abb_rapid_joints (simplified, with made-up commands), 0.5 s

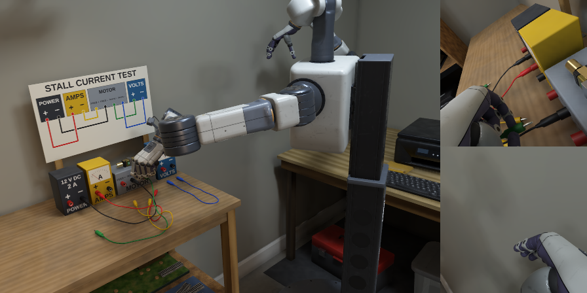R joints -48 83 104 120 99 -107 23, 327 -446 372, 0 0 -100, 100 0 0, 96, tips 15 -12 123, 21 106 124, 4 106 125, -13 107 122, -28 104 102. L joints 84 49 -96 105 48 -103 129, 565 317 66, 12 3 -99, -31 -95 -7, 0, tips 17 -36 105, 19 -55 108, 7 -45 63, -10 -43 56, -22 -42 51. Torso joints 690. Base. Camera -215 1257 614, 43 -83 -35, -90 -44 -6
T_ROB_R: MoveAbsJ [-48.0,82.7,103.8,119.5,98.9,-106.6,23.5], v10, fine, tool0;
T_ROB_R: g_MoveTo 96.0;
T_ROB_R: Set_thumb [14.9,-12.0,123.1];
T_ROB_R: Set_index [21.1,105.6,124.2];
T_ROB_R: Set_middle [3.9,106.3,125.3];
T_ROB_R: Set_ring [-12.6,106.7,121.6];
T_ROB_R: Set_little [-28.1,104.4,102.2];
T_ROB_L: MoveAbsJ [83.7,49.3,-95.6,105.4,47.7,-102.9,129.0], v10, fine, tool0;
T_ROB_L: g_MoveTo 0.0;
T_ROB_L: Set_thumb [17.2,-36.5,105.0];
T_ROB_L: Set_index [19.3,-55.4,107.5];
T_ROB_L: Set_middle [6.8,-44.8,62.9];
T_ROB_L: Set_ring [-9.9,-43.0,55.9];
T_ROB_L: Set_little [-21.8,-41.5,50.8];
Set_torso [689.8];
Set_base [0.0,0.0,0.0];

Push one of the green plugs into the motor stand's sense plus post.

T_ROB_R: MoveAbsJ [-48.0,82.5,103.7,119.6,98.9,-106.4,23.3], v10, fine, tool0;
T_ROB_L: MoveAbsJ [80.2,44.0,-96.8,102.7,45.6,-101.7,132.4], v100, fine, tool0;
T_ROB_L: Set_thumb [20.7,-55.0,93.9];
T_ROB_L: Set_index [22.8,-36.1,94.1];
T_ROB_L: Set_middle [6.8,-44.4,63.0];
T_ROB_L: Set_ring [-10.0,-43.3,55.7];
T_ROB_L: Set_little [-21.3,-41.1,51.1];
Set_base [0.1,0.0,0.0];
